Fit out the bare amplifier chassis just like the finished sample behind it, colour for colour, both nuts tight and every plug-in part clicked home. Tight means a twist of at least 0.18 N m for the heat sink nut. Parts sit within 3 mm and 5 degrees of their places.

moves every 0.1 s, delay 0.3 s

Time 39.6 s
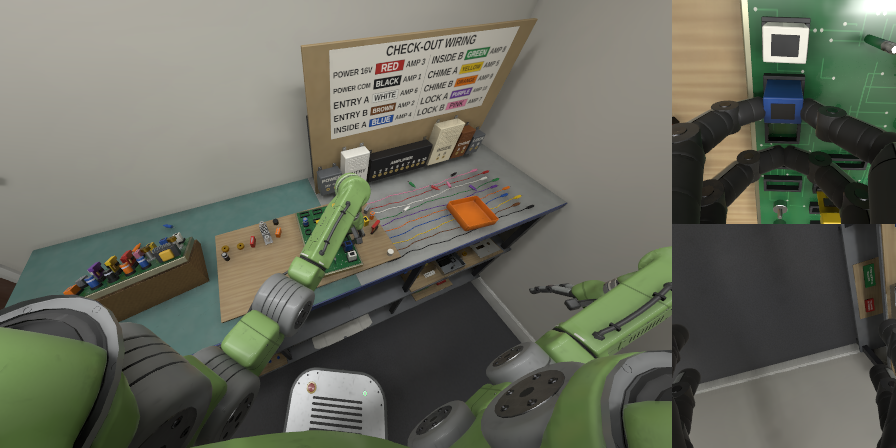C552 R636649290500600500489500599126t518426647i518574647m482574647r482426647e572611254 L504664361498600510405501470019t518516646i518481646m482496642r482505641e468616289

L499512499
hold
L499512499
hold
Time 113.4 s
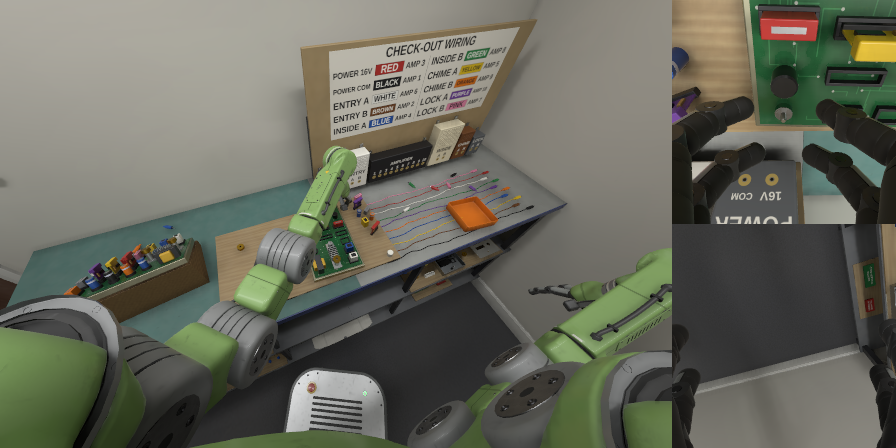C552 R636650290500600500489500599126t518426647i518574647m482574647r482426647e571611253 L493657396492596526405501469052t518534646i518466647m482471646r482529646e469602308

Lr500502500
hold
Lm500499500
hold
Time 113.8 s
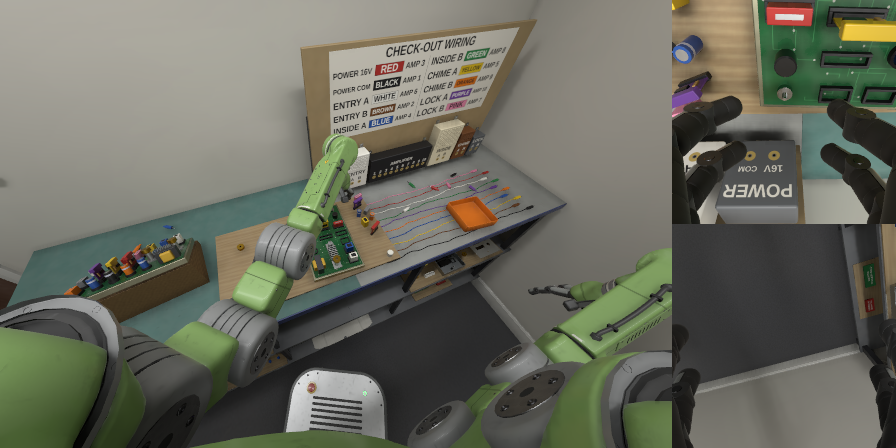C552 R636651290500600500489500599126t518426647i518574647m482574647r482426647e571611253 L493650396492596526405500469058t518537647i518463647m482463646r482537646e470599308

hold
L498499499
L497499498
L498499498
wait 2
B500498501
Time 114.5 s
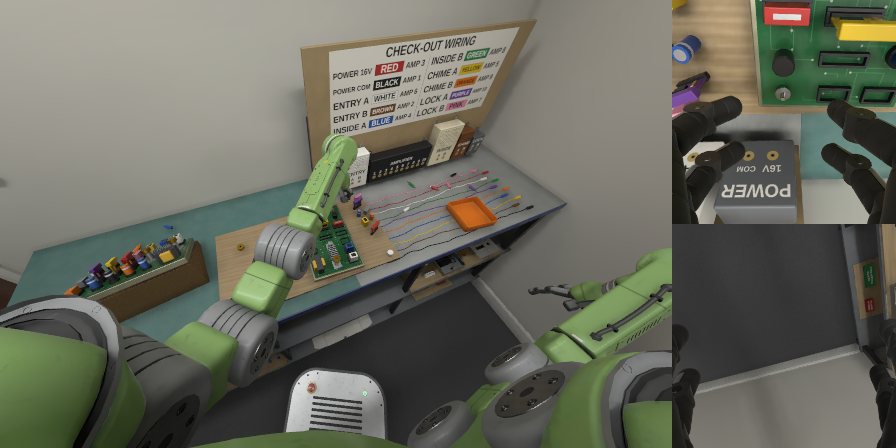C552 R636651290500600500489500599126t518426647i518574647m482574647r482426647e571611253 L492650396492596526405500469058t518537647i518463647m482463646r482537646e469599308

B502492502
B504484504
B506476507
B508469510
B510461512
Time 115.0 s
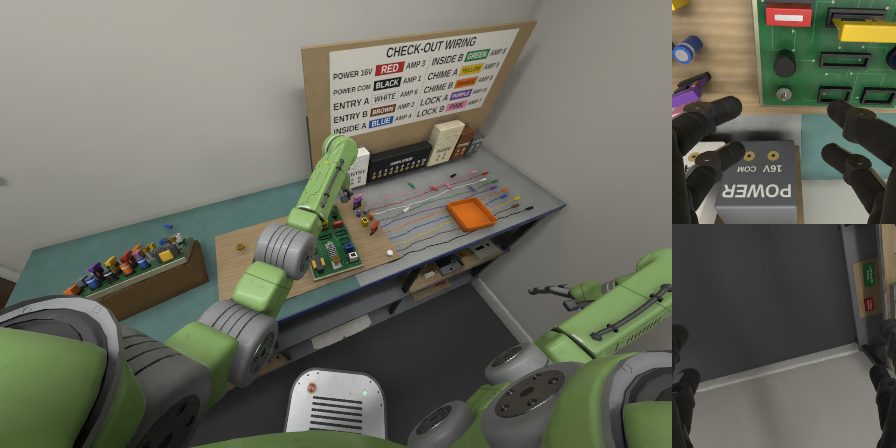C552 R636650290500600500489500599126t518426647i518574647m482574647r482426647e573611254 L493650396492596526405501469058t518537647i518463647m482463646r482537646e471599309

B512455513
B513450514
B514447516
B514445517
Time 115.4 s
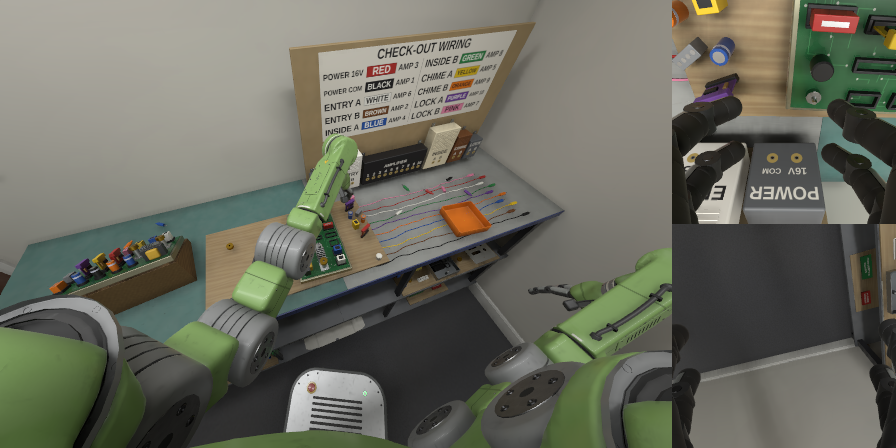C552 R636650290500600500489500599126t518426647i518574647m482574647r482426647e572611254 L493650396492596526405500469058t518537647i518463647m482463646r482537646e470599309

B515443517
B515443517
B515444517
B514446516
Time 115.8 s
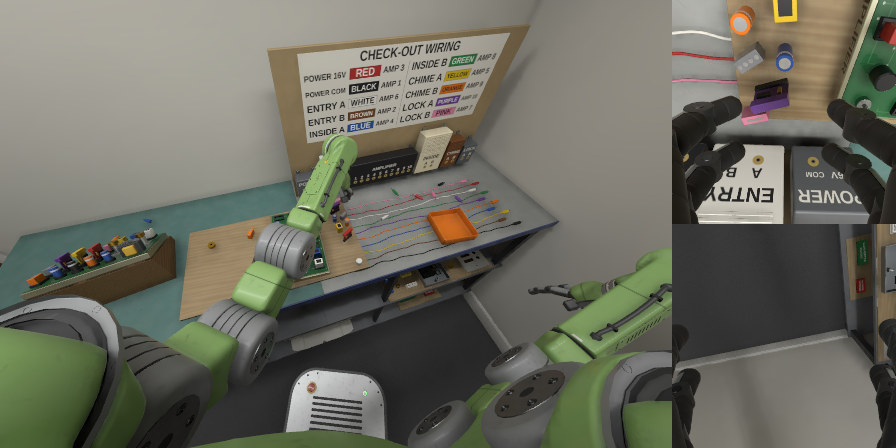C552 R636651290500600500489500599126t518426647i518574647m482574647r482426647e572611254 L492650396492596526405500469058t518537647i518463647m482463646r482537646e470599309

B513449515
B511454513
B510460512
B509467510
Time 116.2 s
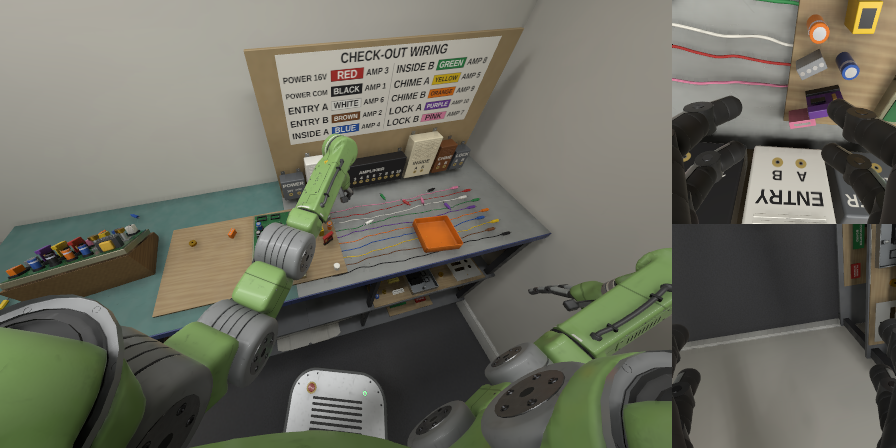C552 R635651290500600500489500599126t518426647i518574647m482574647r482426647e571611253 L492650396492596526405500469058t518537647i518463647m482463646r482537646e469599308

B507474508
B505482505
B502490503
hold
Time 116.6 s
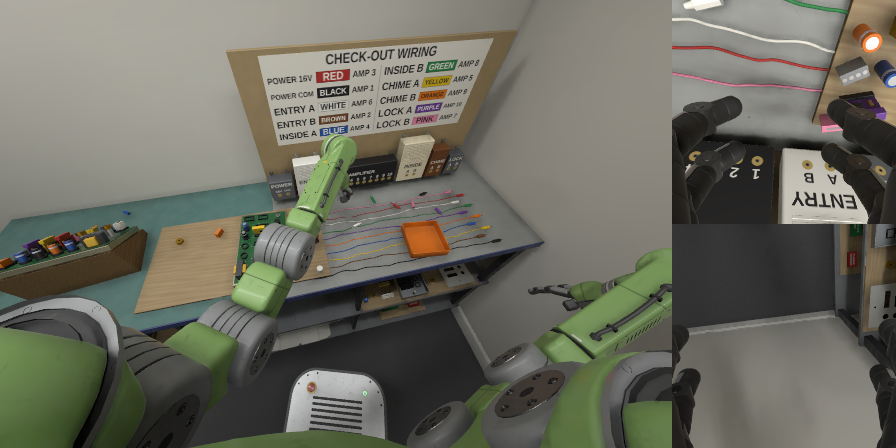C552 R635651290500600500489500599126t518426647i518574647m482574647r482426647e570611253 L491650396492596526405500469058t518537647i518463647m482463646r482537646e468599308

hold
hold
hold
hold
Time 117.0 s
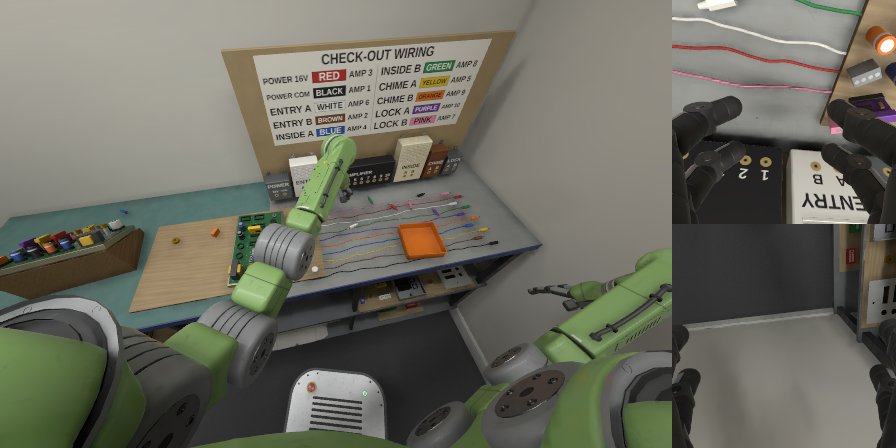C552 R635650289500600500489500599126t518426647i518574647m482574647r482426647e571611253 L492650396492596526405500469058t518537647i518463647m482463646r482537646e469599308

hold
hold
hold
hold
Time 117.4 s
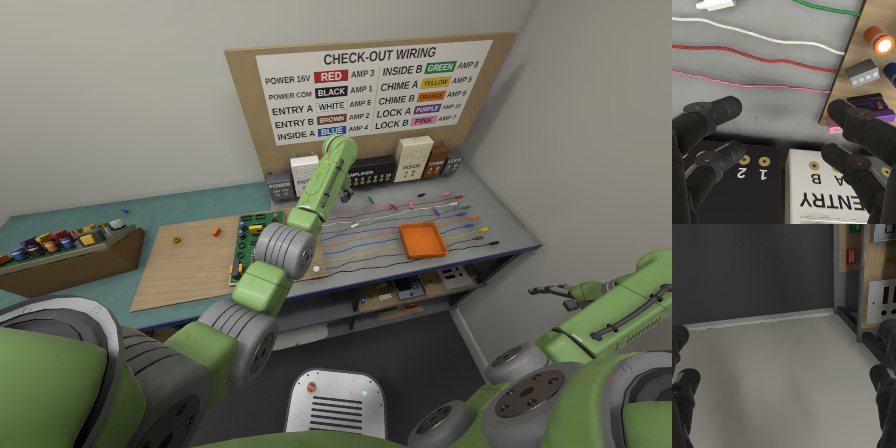C552 R636651290500600500489500599126t518426647i518574647m482574647r482426647e571611253 L492650396492596526405500469058t518537647i518463647m482463646r482537646e469599308

L491500500499499500500
L482502503499497499500
L473503505498495499500
L466505506497494499500
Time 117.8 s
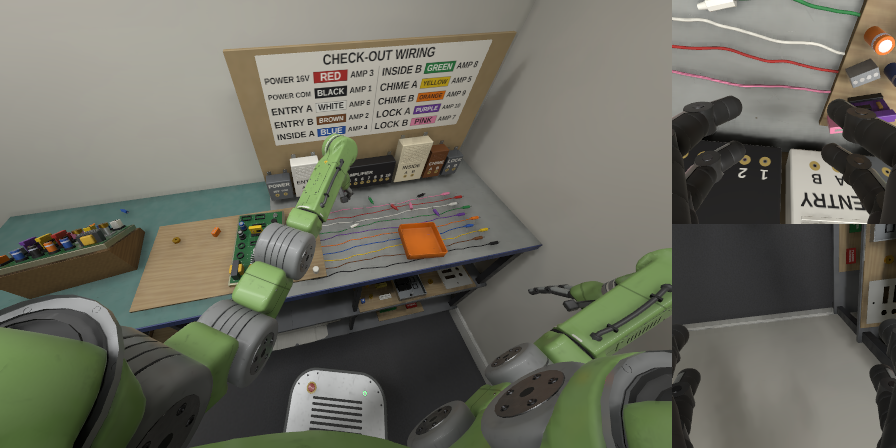C552 R636650290500600500489500599126t518426647i518574647m482574647r482426647e571611254 L491650397492596525405500468058t518537647i518463647m482463646r482537646e469599309

L463507506497493499500
L462509506497493499500
L462512506497493498500
L464514507498493498500
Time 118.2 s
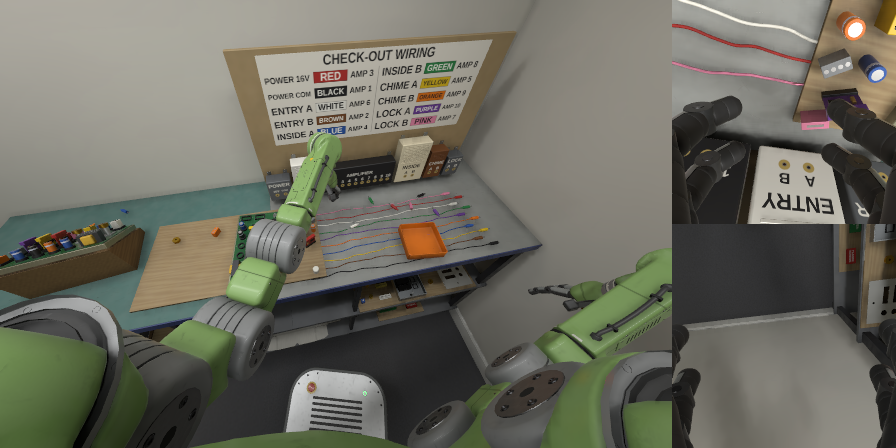C552 R636651290500600500489500599126t518426647i518574647m482574647r482426647e571611253 L478653399491597521408500460058t518537647i518463647m482463646r482537646e463598312

L471517505498494499500
L479517503499496500500
L488510501
hold
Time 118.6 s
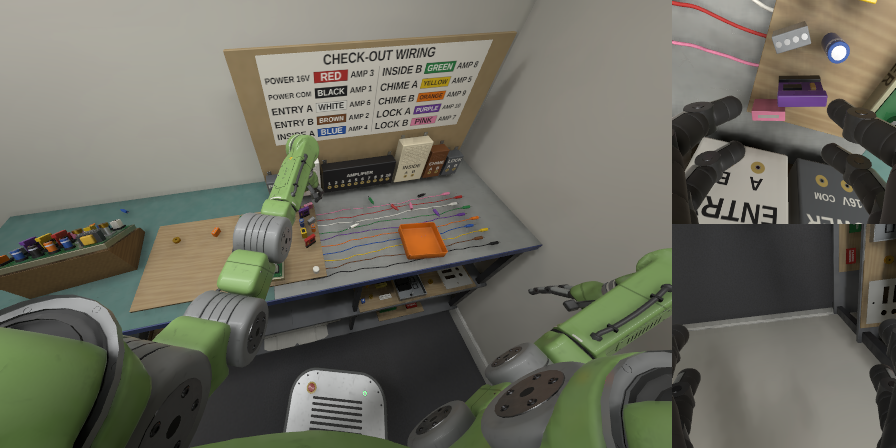C552 R636650290500600500489500599126t518426647i518574647m482574647r482426647e572611253 L463660402492598515413500451058t518537647i518463647m482463646r482537646e457597316

hold
hold
L499500498
hold
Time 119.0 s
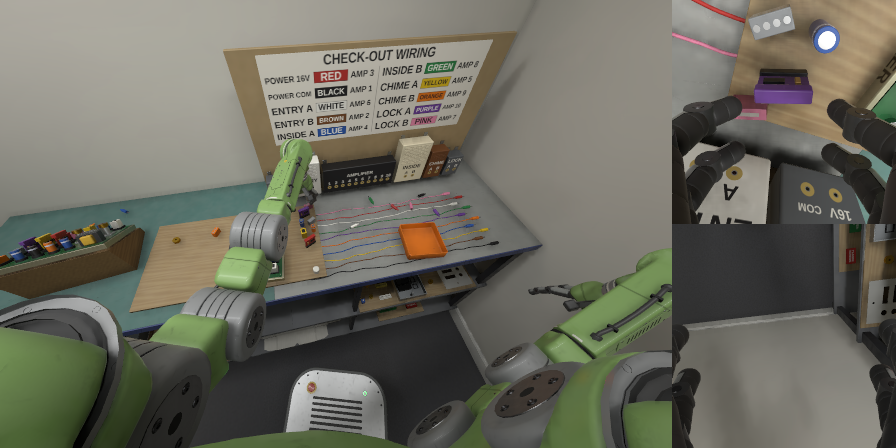C552 R636651289500600500489500599126t518426647i518574647m482574647r482426647e572611253 L460662403491598515414500450058t518537647i518463647m482463646r482537646e455598317

L499503499500500499500t500494500i500506500m500506500r500495500
L500509499t500489500i500511500m500511500r500489500
L500511498500499500500t500488500i500512500m500512500r500488500
L500508499t500487500i500512500m500512500r500488500
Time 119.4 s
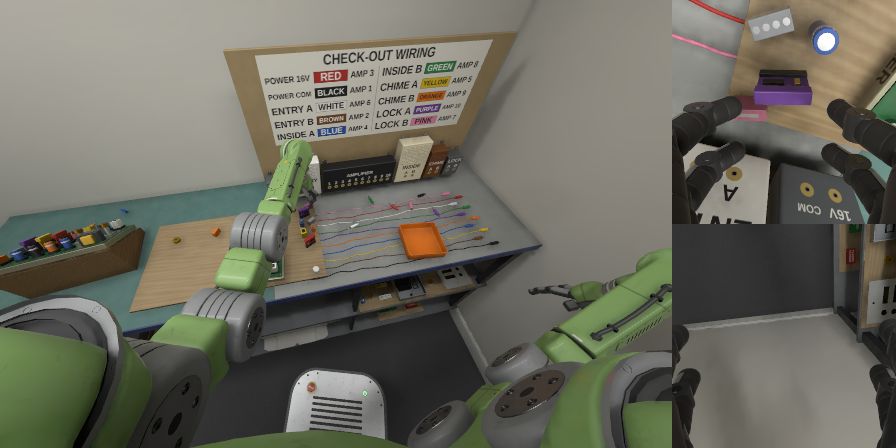C552 R636651290500600500489500599126t518426647i518574647m482574647r482426647e572611253 L460663403491598515414500450056t518536647i518464647m482463647r482537646e455598317

L499504499t500498500i500502500m500501500r500499500
Lt500489496i500517495m500512496r500488496
Lt500480491i500532487m500525489r500475489
Lt500472488i500541481m500534484r500466484
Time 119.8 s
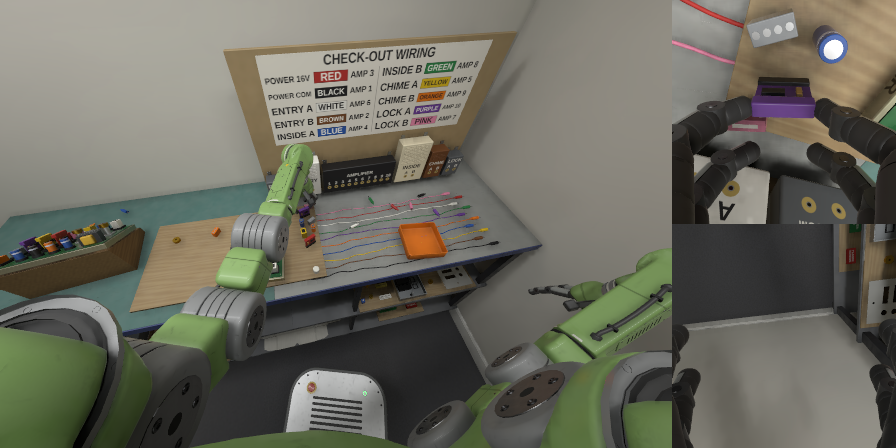C552 R636651290500600500489500599126t518426647i518574647m482574647r482426647e572611253 L460667403491599515414500449039t518526648i518471648m482476647r482524647e455599317

Lm500524488r500477488
R499499499 Lt500470488i500543480m500516493r500484493
L495495496500502500500m500515493r500485493
L486485493500504500500
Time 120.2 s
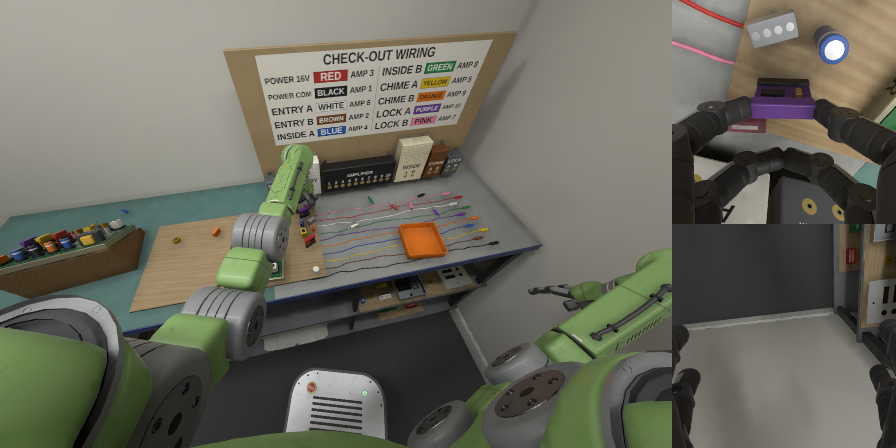C552 R636651290500600500489500599126t518426647i518574647m482574647r482426647e572611253 L460667403491599515414500449037t518525646i518472646m482495639r482505639e455600317

L475476490500506500500
L465473486500509500500
L459474483500511499500
L457477482500512500500
